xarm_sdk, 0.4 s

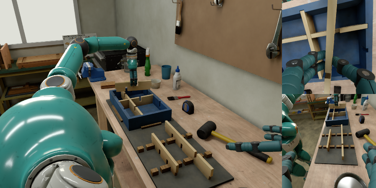R 461 -241 306, -17 87 -46, 99 13 -11, 126, tips 0 -75 146, 12 74 147, -12 74 147. L 447 572 153, -1 -8 -100, 24 97 -8, 5, tips 0 12 144, 12 -10 146, -12 -10 146. Base. Camera 45 -535 637, 34 84 -43, 92 -38 -1
right.set_servo_cartesian([460.5, -240.9, 305.7, -166.9, -61.8, 86.1])
right.set_gripper_position(850)
right.move_thumb(0.0, -74.9, 145.6)
right.move_index(11.5, 73.6, 146.7)
right.move_middle(-11.5, 73.6, 146.7)
left.set_servo_cartesian([447.1, 572.1, 152.9, -175.4, 0.7, 166.1])
left.set_gripper_position(33)
left.move_thumb(0.0, 11.7, 144.3)
left.move_index(11.5, -10.3, 145.9)
left.move_middle(-11.5, -10.4, 145.7)
base.move(0.0, 0.0, 0.0)

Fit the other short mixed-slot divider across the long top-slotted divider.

right.set_servo_cartesian([460.6, -241.1, 305.4, -166.8, -61.8, 86.1])
left.set_servo_cartesian([446.5, 595.6, 141.1, -175.6, 1.0, 178.4])
left.set_gripper_position(0)
left.move_thumb(0.0, -15.1, 128.5)
left.move_index(11.5, 11.1, 135.8)
left.move_middle(-11.5, 10.0, 135.5)
